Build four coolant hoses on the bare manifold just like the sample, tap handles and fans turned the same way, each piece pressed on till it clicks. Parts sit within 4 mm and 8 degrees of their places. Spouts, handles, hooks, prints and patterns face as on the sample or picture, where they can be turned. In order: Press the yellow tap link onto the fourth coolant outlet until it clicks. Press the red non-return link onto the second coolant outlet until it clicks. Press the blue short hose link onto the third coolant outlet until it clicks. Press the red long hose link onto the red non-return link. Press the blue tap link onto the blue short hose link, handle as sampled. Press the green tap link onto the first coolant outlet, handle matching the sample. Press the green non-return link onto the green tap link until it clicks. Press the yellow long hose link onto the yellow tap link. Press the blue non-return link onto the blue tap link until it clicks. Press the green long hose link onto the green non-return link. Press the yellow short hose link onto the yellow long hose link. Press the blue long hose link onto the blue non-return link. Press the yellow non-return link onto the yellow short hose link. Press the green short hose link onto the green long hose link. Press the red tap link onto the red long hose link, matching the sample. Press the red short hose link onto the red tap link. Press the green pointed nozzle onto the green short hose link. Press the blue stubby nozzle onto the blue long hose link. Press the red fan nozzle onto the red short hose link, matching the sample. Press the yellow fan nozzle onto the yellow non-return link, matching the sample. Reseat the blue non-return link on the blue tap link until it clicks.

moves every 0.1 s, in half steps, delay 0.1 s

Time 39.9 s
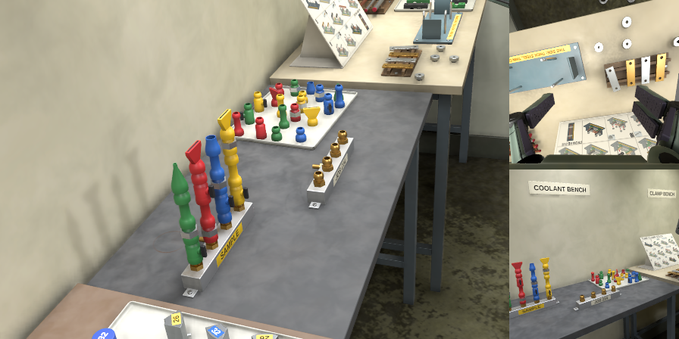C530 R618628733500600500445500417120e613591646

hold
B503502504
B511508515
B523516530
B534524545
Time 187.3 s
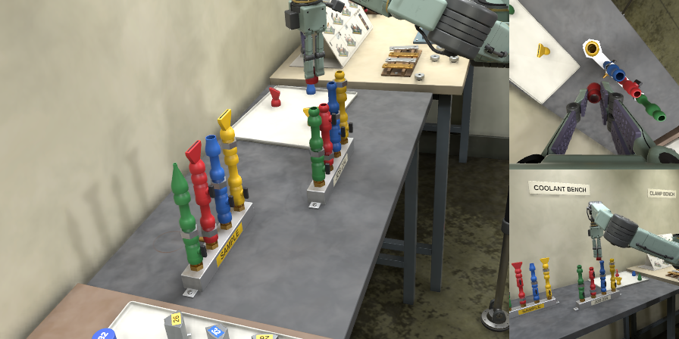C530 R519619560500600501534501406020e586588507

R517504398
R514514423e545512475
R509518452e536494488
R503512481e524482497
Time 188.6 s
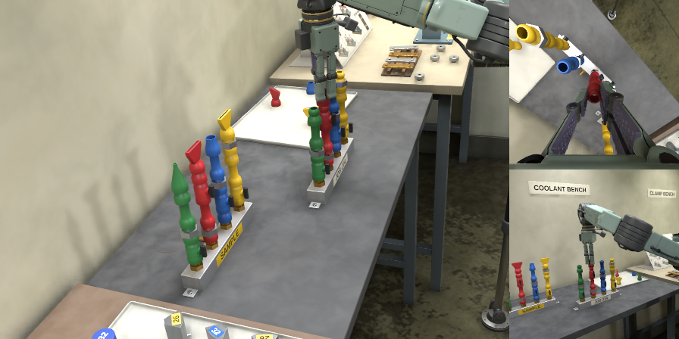C530 R521625543500600500535500406020e597590501

R500526500
R500524500
R500532500
R498536501
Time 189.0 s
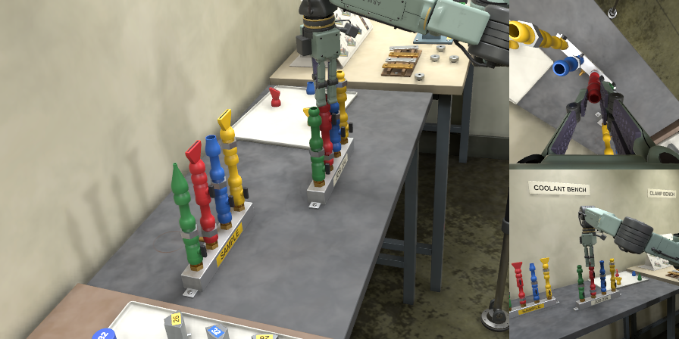C530 R522627543499600500535500406020e598591500

R498538499
hold
hold
R500520500
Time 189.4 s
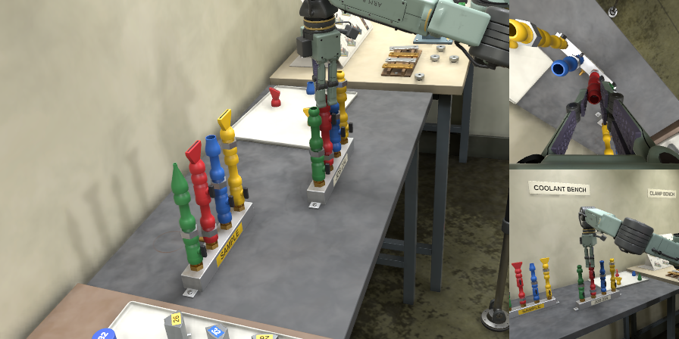C530 R521628543499600500535500406020e598591500

R500508500
R500500500
R500496500
hold
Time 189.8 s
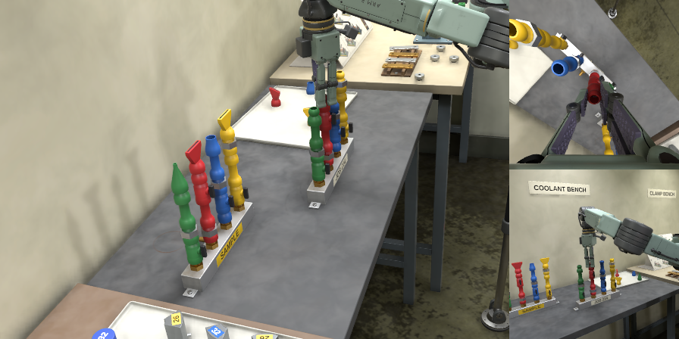C530 R521628543500600500535500406020e598591500

hold
R500496500500500500512
hold
hold
hold
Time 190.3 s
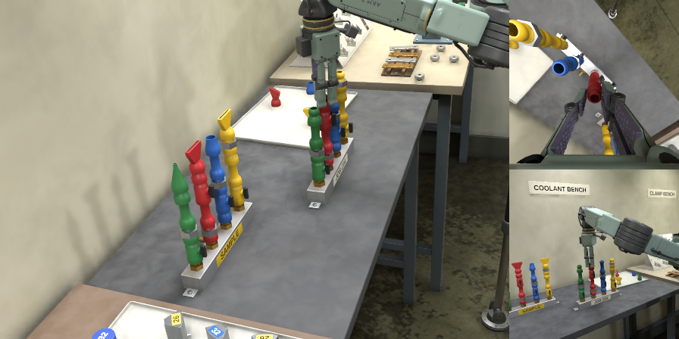C530 R521627543499600500535500406032e598591500

hold
R500500500
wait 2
R500488500
R501472502
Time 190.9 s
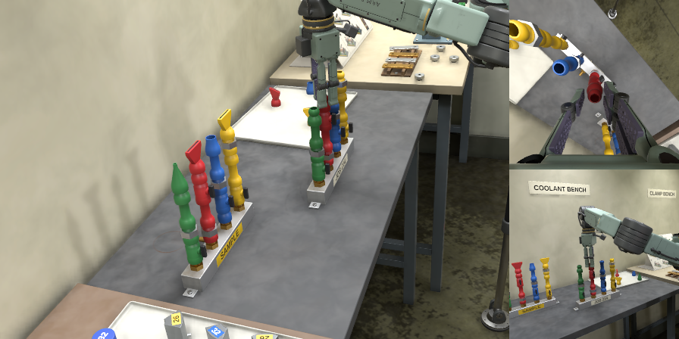C530 R521626543500600500535500406032e597590500

R502450506
R502438516
R508446542500498500500
R513468569500496500503e477478521
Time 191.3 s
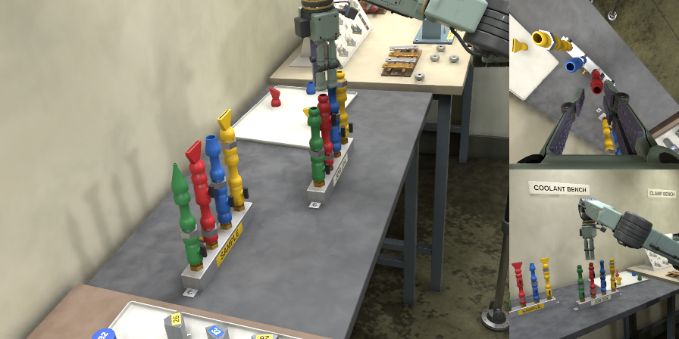C530 R522615547500600500535500406032e596585504

R516492595500494500500
R518512607499494498500
R519524611499496498500
R520528609500496500500
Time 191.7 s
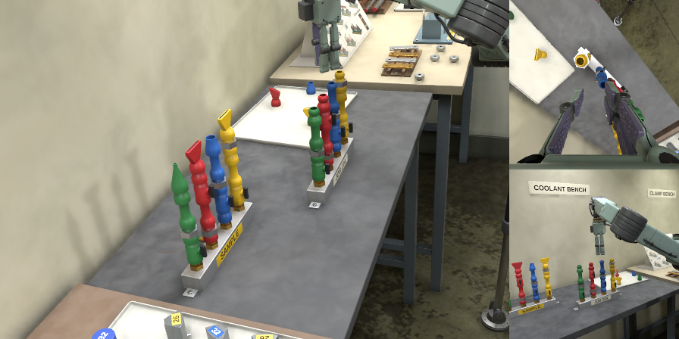C530 R526616567500600499539499408035e589581509

R521532610502494499500e450498531
R518536609502494499500e438512532
R519538611502496499500e432512540
R518540609500496500500e425522544
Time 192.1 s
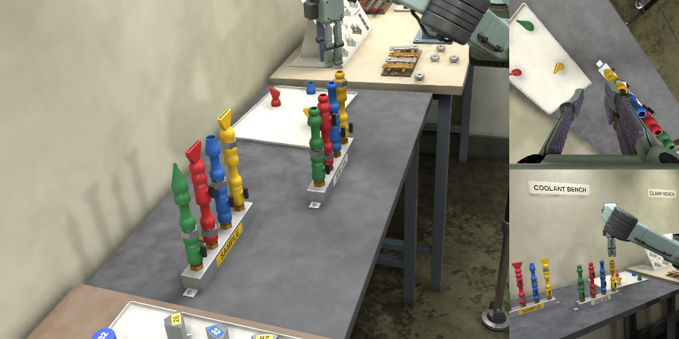C530 R530623591500600499542499409035e577582516

R519540605500496500500e429518551
R518544607502494499500e433512558
R517544605502494501500e431524563
R519544605502496501500e430526570
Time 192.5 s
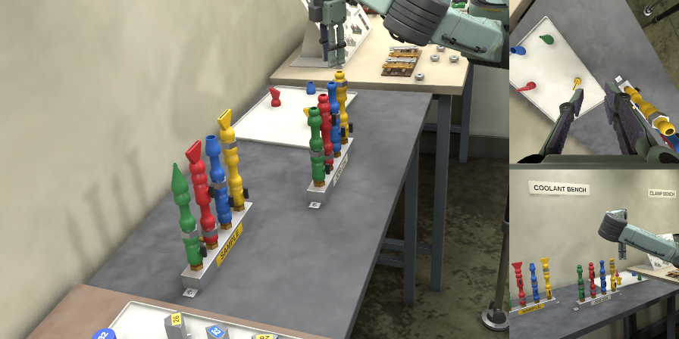C530 R534632613500600499545499411035e562585529

R519548603502496499500
R519550603500496500500e442522581
R518554601501496502500e440538583
R518558599502496499500e449536583
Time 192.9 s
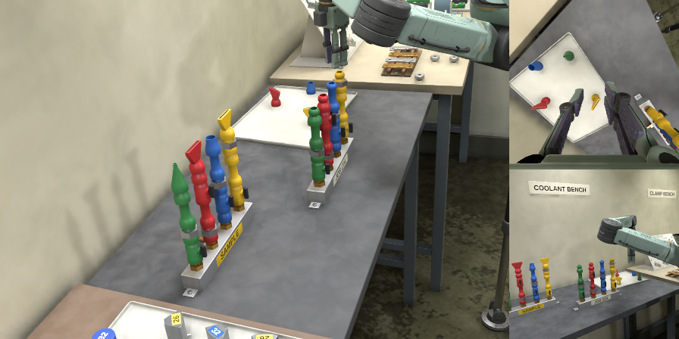C530 R538643634500600499548499412035e549591546

R515560591502496499500e462524577
R512560578502496501500
R507554554
R505542532502498499500
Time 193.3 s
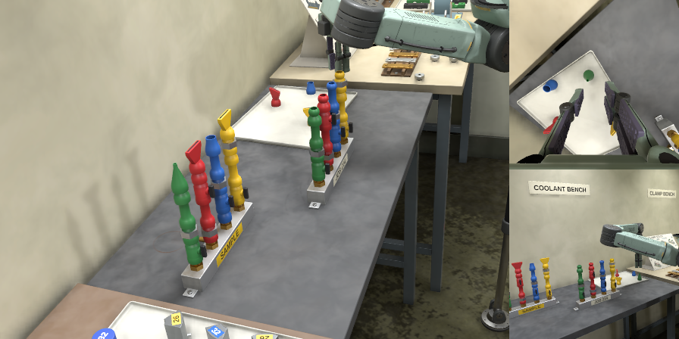C530 R541655651500600499550499413035e542595561

R501524512
hold
R498502501501500502500
R500500500
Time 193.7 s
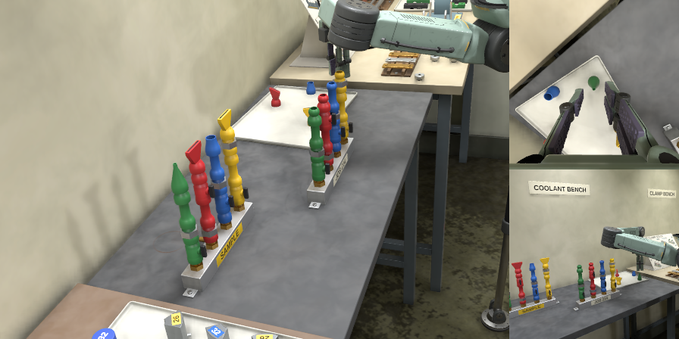C530 R541658652500600500551499414035e541597562

hold
hold
R498518499
R498536499
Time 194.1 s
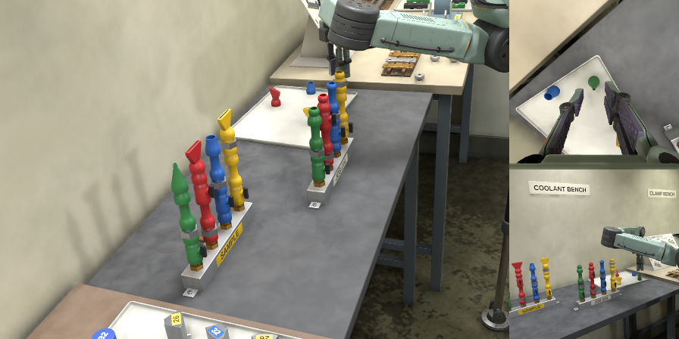C530 R541659652500600500551500414035e541597562

R499554498502500499500
R500558500
R500548500
R501532502500500500465
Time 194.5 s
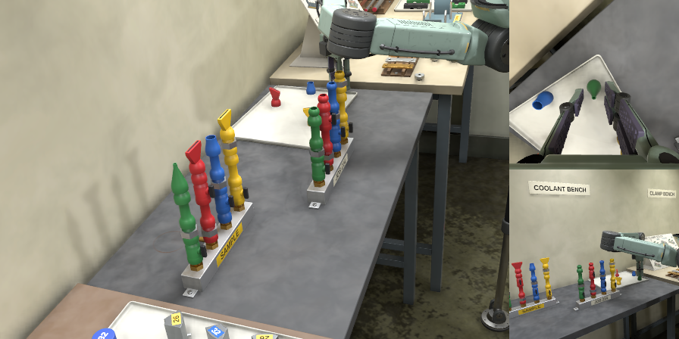C530 R541670652500600500551500414035e540603562

R500516500
hold
R499502498
hold
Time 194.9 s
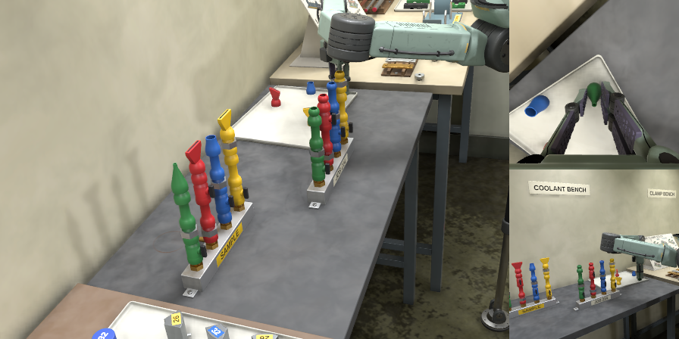C530 R541672652500600500551500414023e540603562

hold
R499488498
R498474494
R495448481
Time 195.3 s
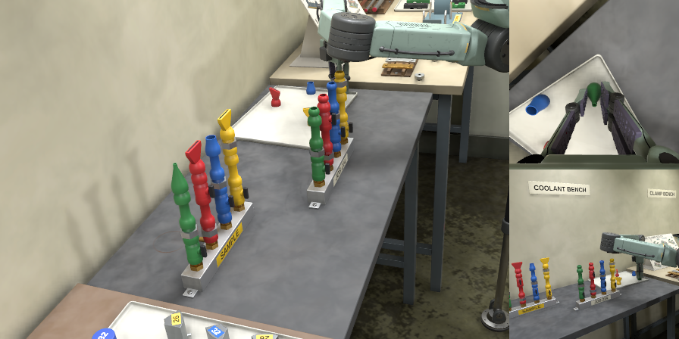C530 R541670651500600500551500414022e540602561

R490428463
R484420442
R480424429
R475432418
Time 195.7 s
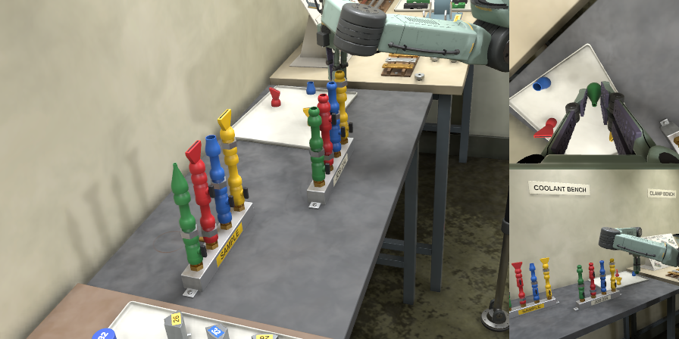C530 R538654641500600501551501414022e545596550

R473436410
R471442404
R469448405
R469454405
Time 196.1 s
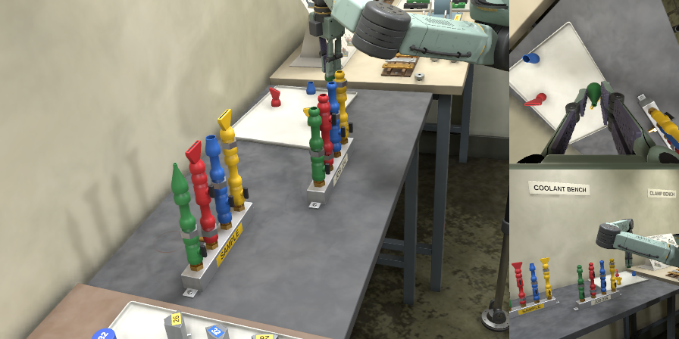C530 R532642621500600501551501414022e554593534

R468456403
R469458399
R469460397
R471462396498500501500
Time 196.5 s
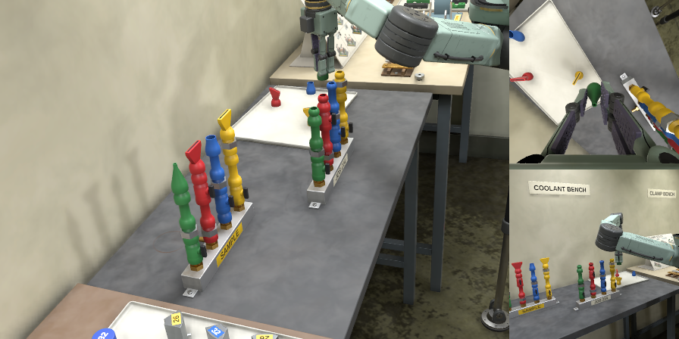C530 R525633601500600501551501414022e564594521

R471464396e548496455
R473466397e559472460
R474468395e559472465
R476468394e550488469
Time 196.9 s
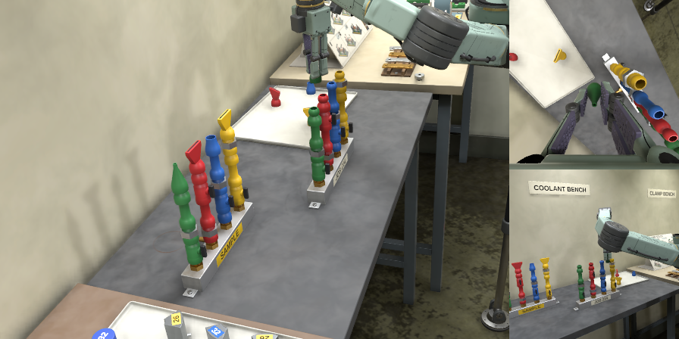C530 R520625579500600501551500414022e575591512

R478470392
R480472393
R484474392e548478480
R487476389e551472483
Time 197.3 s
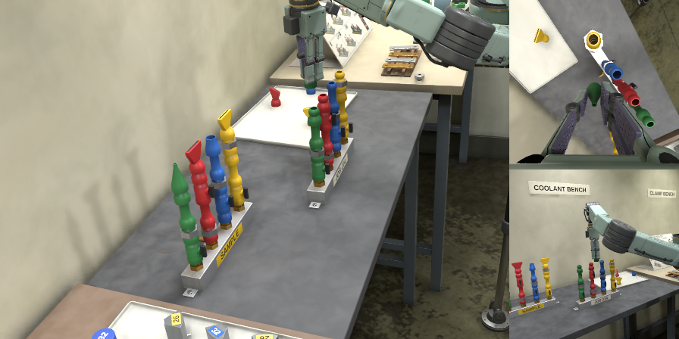C530 R515619556500600501551500414022e584590507

R492478392e543486484
R496482391
R501488400
R503496422
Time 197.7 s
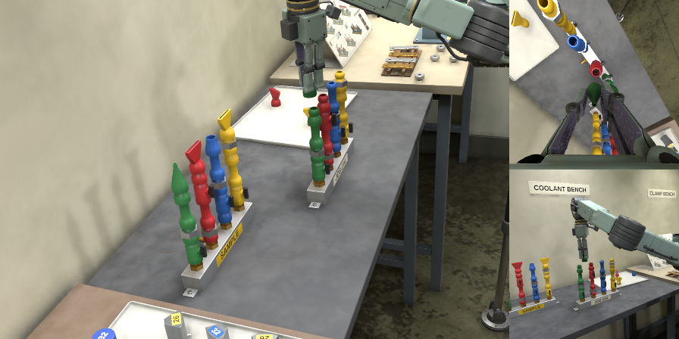C530 R514616534500600501551501414022e592589503

R503504453
R502506477e512496497
Re511486501
hold
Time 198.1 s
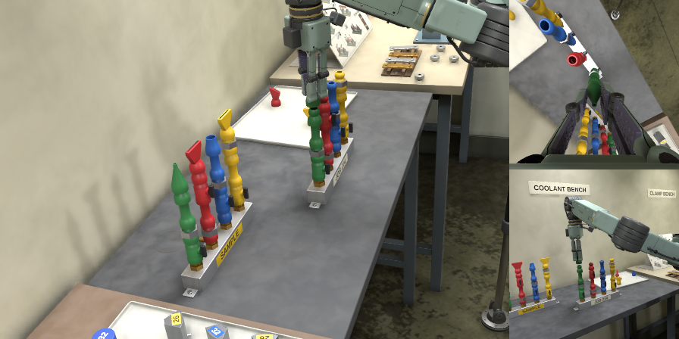C530 R515616527500600500551500414022e595589502

hold
hold
R500506500
R499514498
R499522498
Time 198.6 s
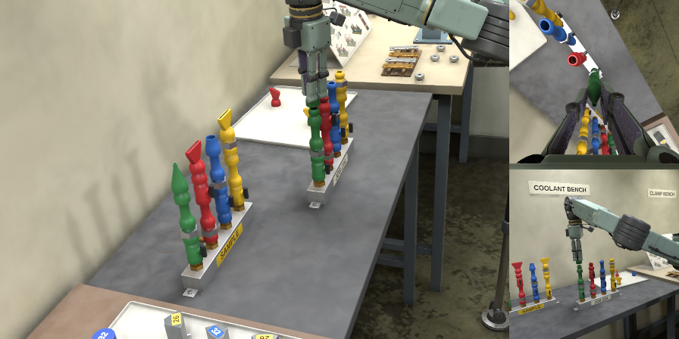C530 R515617527500600500551500414022e595589502

R500524500
R501526502
R500526500
R499530498
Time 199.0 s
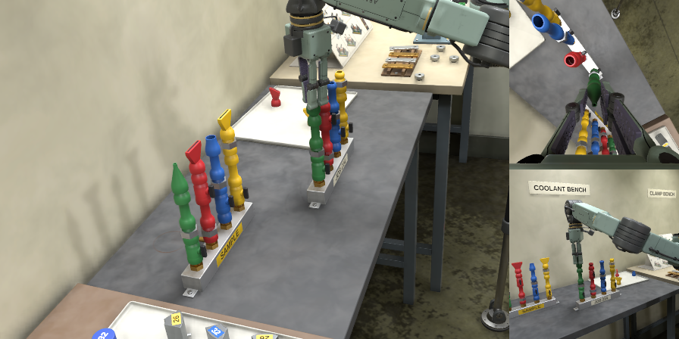C530 R515621527499600500551500414022e596591501

R499534498
R498534499
R498536499
hold
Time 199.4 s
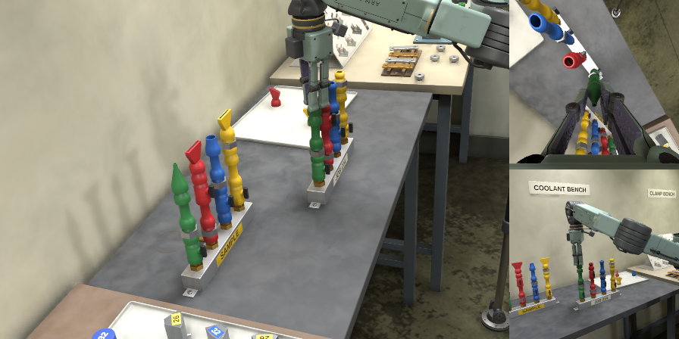C530 R515622527499600500551500414022e596591500

hold
R498522499
R498510499
R498502499
R498498501
hold
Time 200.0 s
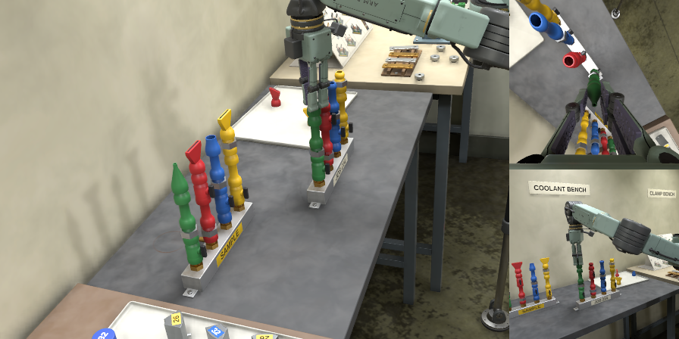C530 R515622527500600500551500414022e596591501

R500496500
hold
hold
R500496500500500500513
hold
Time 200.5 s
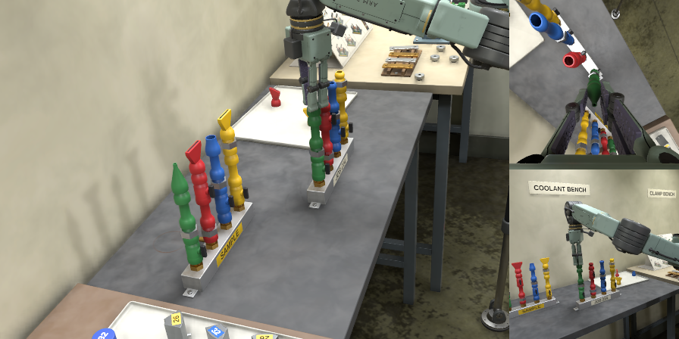C530 R515621527500600500551500414024e596591501

hold
hold
R500502500
hold
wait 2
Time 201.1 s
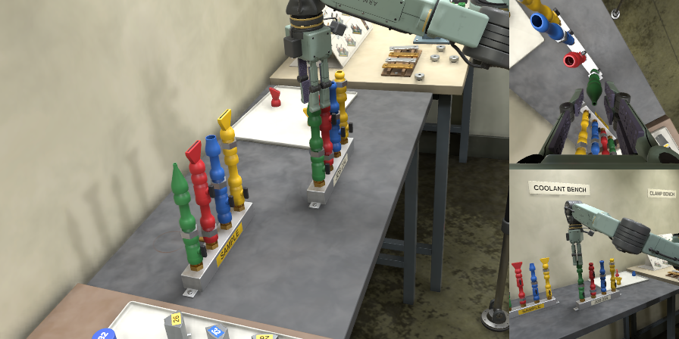C530 R515621527500600500551500414035e596591501

R500488500
R500474500
R500452506
R500442515
R501450541
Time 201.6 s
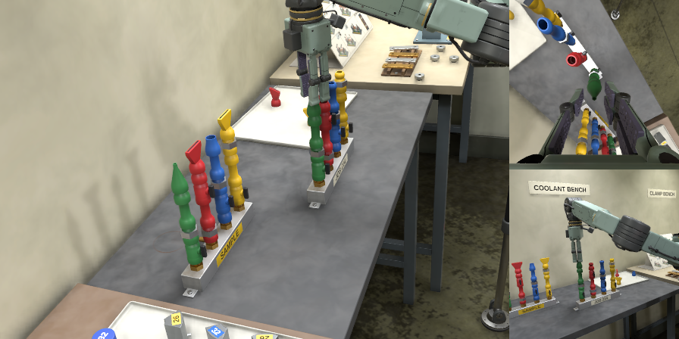C530 R515614528500600500551500414035e594587503

R503470570
R505492592e481476522
R506506609
R506516609
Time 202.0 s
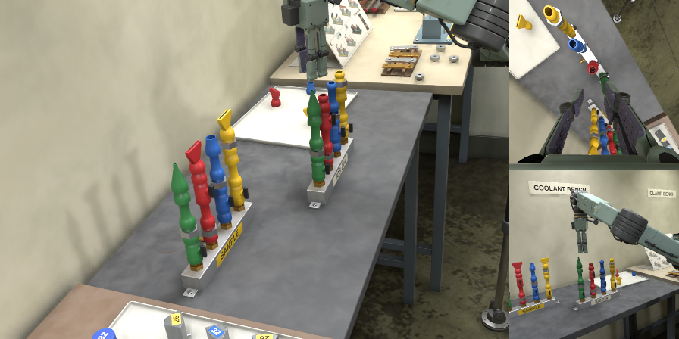C530 R516609543500600500551500414035e590582508

R504520611
R504524609
R505526613
R506528609e460488534
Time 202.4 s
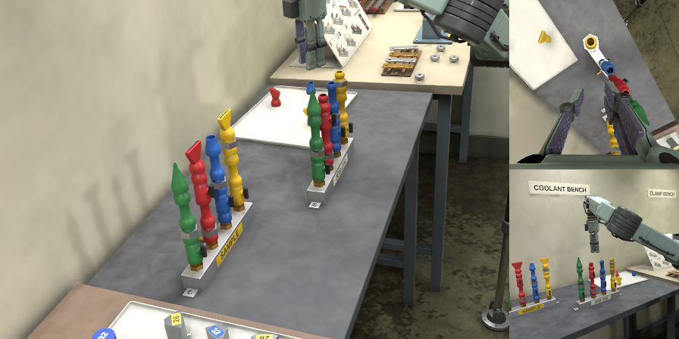C530 R517613567500600499551499414035e582580514

R506530609e448504536
R506532609e436520539
R504534611e436518545
R503532607
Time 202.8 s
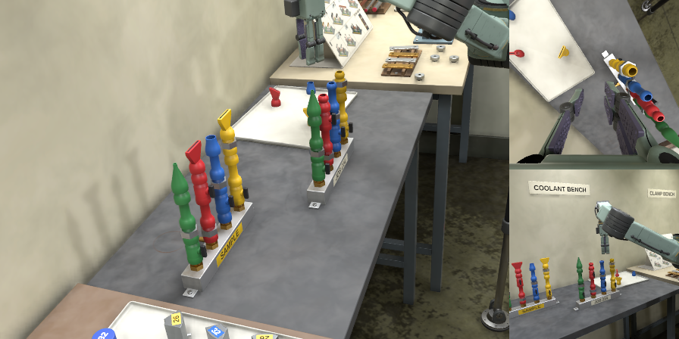C530 R518620590500600500551499414035e570582522

R505532607
R505534607e436524560
R506538609e433532565
R505540607
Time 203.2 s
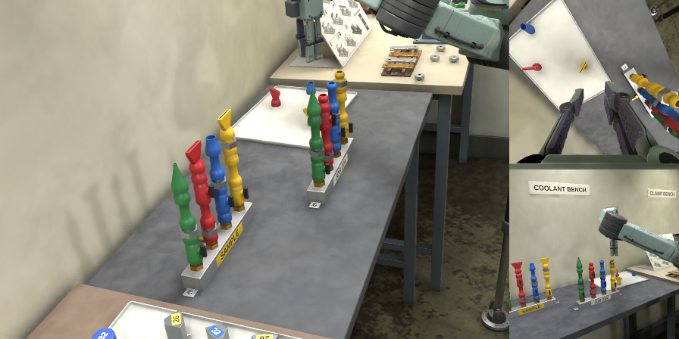C530 R519627612500600500551499414035e557585535

R505538605
R505540607
R503542607
R504544601
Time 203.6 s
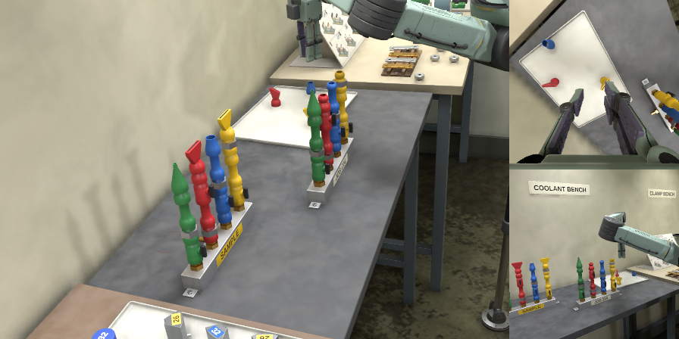C530 R520635634501600499551499414035e548587552

R505544600
R504548603
R504552601
R503558591
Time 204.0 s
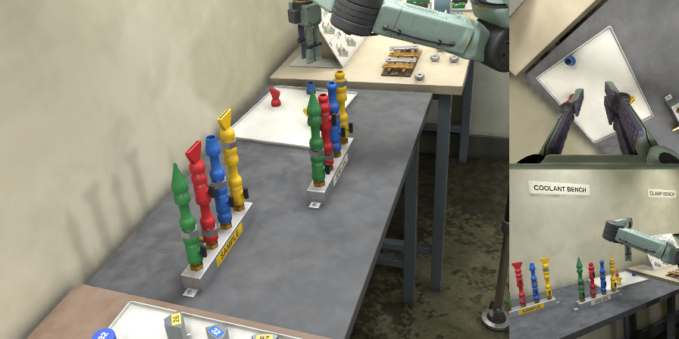C530 R522646658501600499551499414035e542591571

R503560578
R501550554
R500540531
R499522511
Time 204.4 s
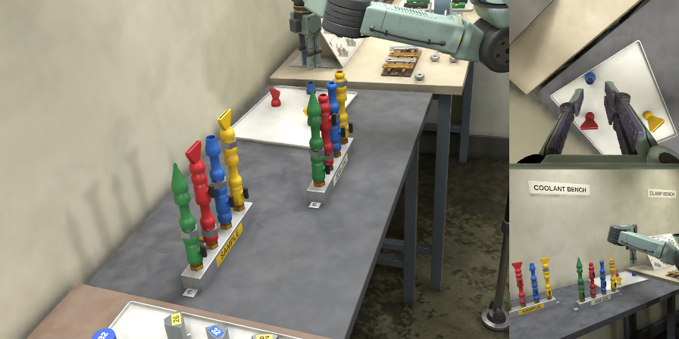C530 R522656670500600499551499414035e540597582

R499508502
hold
R500500500
hold
hold
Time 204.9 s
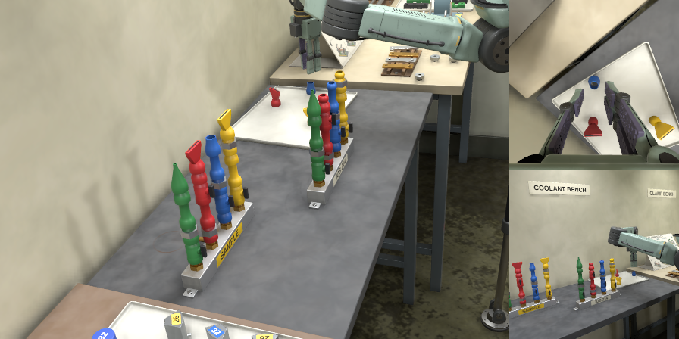C530 R522658671500600500551500414035e539597582

R500518500
R500536500
R500554500
R499558498
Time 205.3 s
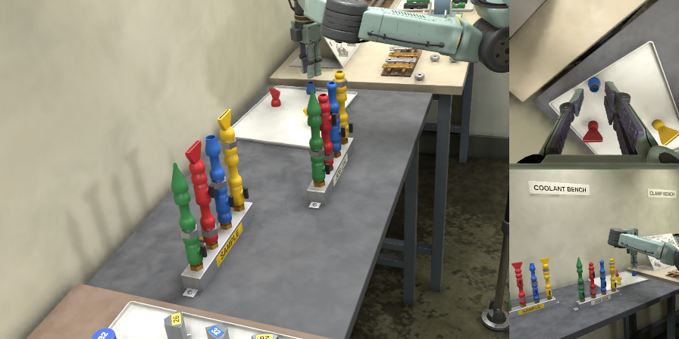C530 R522665671500600500551500414035e539600582

R500548500
R500532500501500502465
R500516500
R500506500
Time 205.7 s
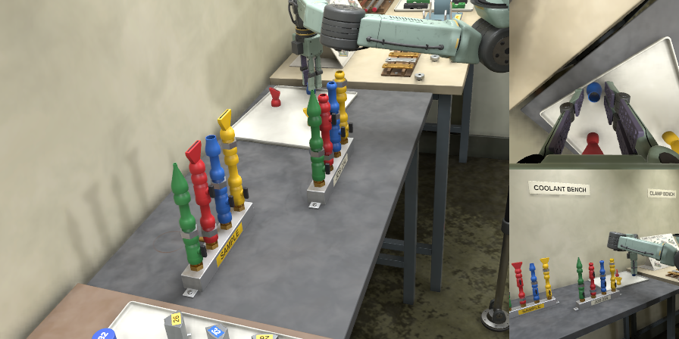C530 R522672671499600500551500414029e538604582

hold
hold
hold
hold
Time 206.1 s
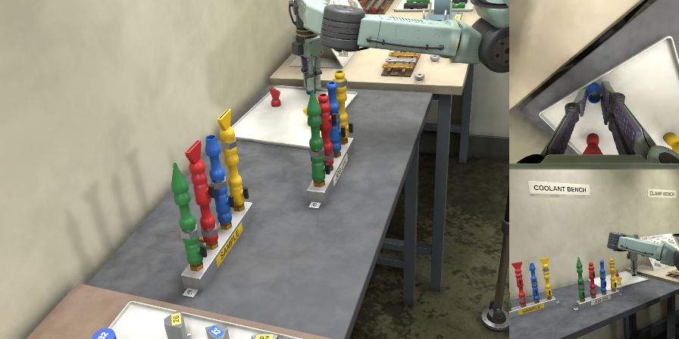C530 R522672671499600500551500414023e538604582

R499488498
R500474494
R501448481
R503428466
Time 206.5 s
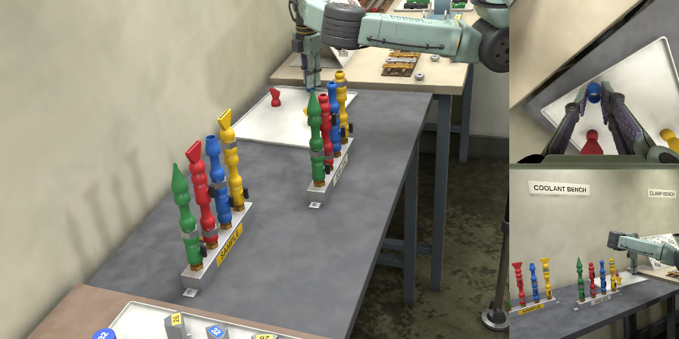C530 R522667669499600500551501414023e538601580

R503418445
R505420428
R504428418
R504434412
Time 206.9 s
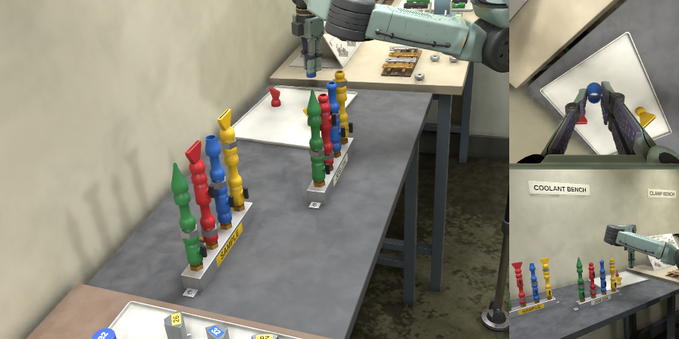C530 R523650656499600501551501414023e542593567

R504440405
R506444403
R505448401
R504452397
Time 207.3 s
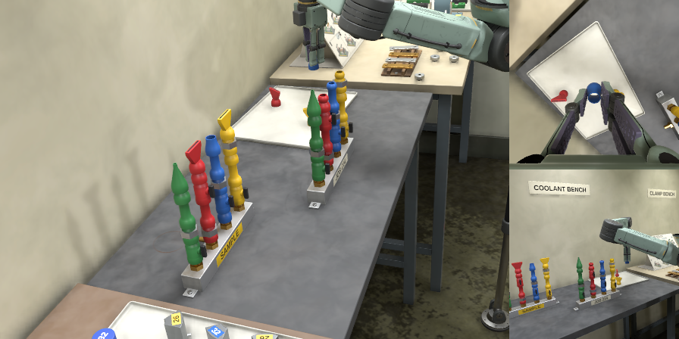C530 R524638636499600501551501414023e549588549

R506456395e548484420
R506458395497500497500e551486423
R506460396
R505460393
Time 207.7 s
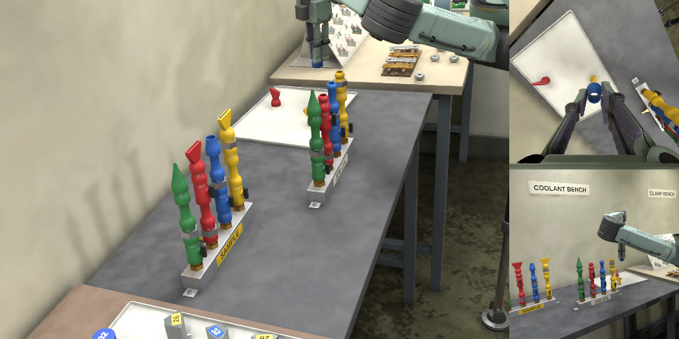C530 R525629614500600500551500414023e559585532

R505464393
R505468393
R504468391
R504470391
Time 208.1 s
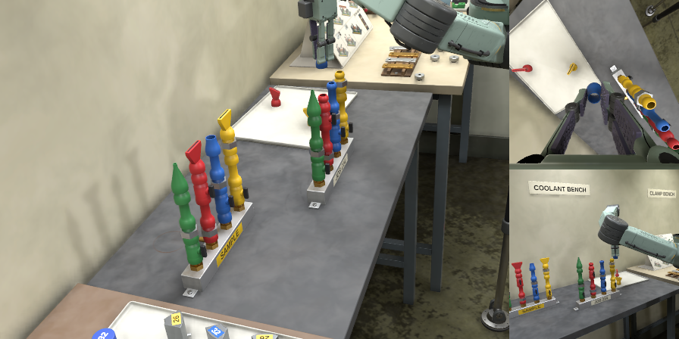C530 R526622592500600500551500414023e571587518

R504472391
R504474391e564504453
R503480393e576484460
R505486401e572484467
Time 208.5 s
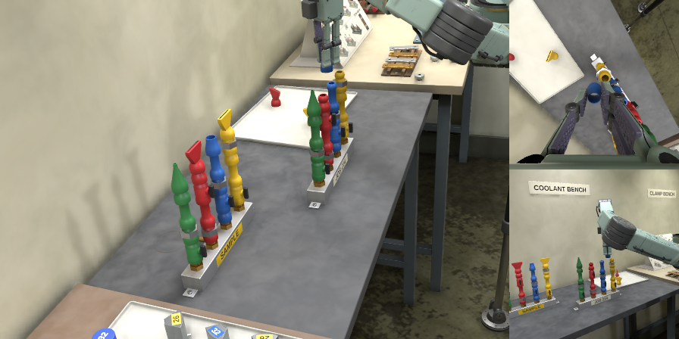C530 R527616569500600500551500414023e585588508

R504494424
R502502454
R500506477
hold
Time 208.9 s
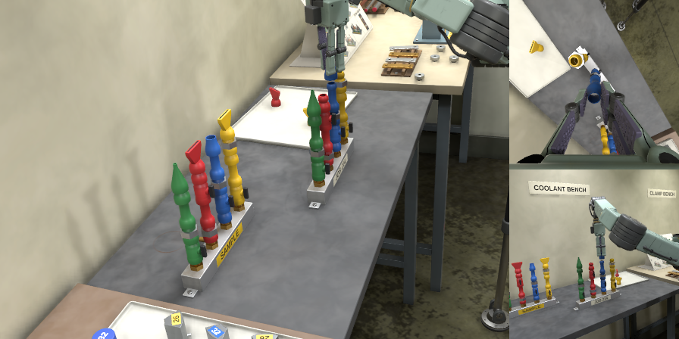C530 R528616558500600500551500414023e592588504

hold
hold
R500506500
R501514502
R501522502
